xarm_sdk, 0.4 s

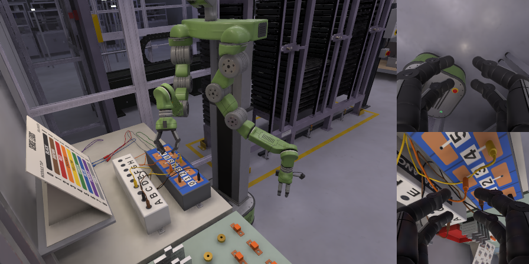R 473 158 1011, 28 32 -91, -76 65 0, 30, tips 18 -23 147, 18 23 147, -18 23 147, -18 -23 146. L 4 490 669, 0 1 -100, 89 47 0, 24, tips 18 20 146, 18 -20 147, -18 -20 147, -18 20 147. Base. Camera 926 927 1586, -56 -67 -49, -75 66 -6
right.set_servo_cartesian([472.8, 158.5, 1010.6, -179.8, 25.1, -130.2])
right.set_gripper_position(201)
right.move_thumb(18.4, -22.8, 146.8)
right.move_index(18.4, 23.0, 147.0)
right.move_middle(-18.4, 22.9, 146.7)
right.move_ring(-18.4, -22.6, 146.5)
left.set_servo_cartesian([3.9, 489.6, 668.7, 179.9, -0.3, 117.7])
left.set_gripper_position(159)
left.move_thumb(18.5, 19.8, 146.5)
left.move_index(18.4, -19.7, 146.6)
left.move_middle(-18.4, -19.8, 146.6)
left.move_ring(-18.4, 19.7, 146.6)
base.move(0.0, 0.0, 0.0)

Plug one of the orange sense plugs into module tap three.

right.set_servo_cartesian([478.1, 146.9, 1003.7, -179.9, 24.9, -105.7])
right.set_gripper_position(189)
right.move_thumb(18.4, -22.4, 146.8)
right.move_index(18.4, 22.0, 147.0)
right.move_middle(-18.4, 21.9, 146.7)
right.move_ring(-18.4, -21.6, 146.5)
left.set_servo_cartesian([3.8, 490.0, 669.2, 179.9, -0.4, 117.7])
left.set_gripper_position(157)
left.move_index(18.4, -19.6, 146.6)
left.move_middle(-18.4, -19.7, 146.5)
left.move_ring(-18.4, 19.4, 146.5)
base.move(0.1, 0.1, 0.0)
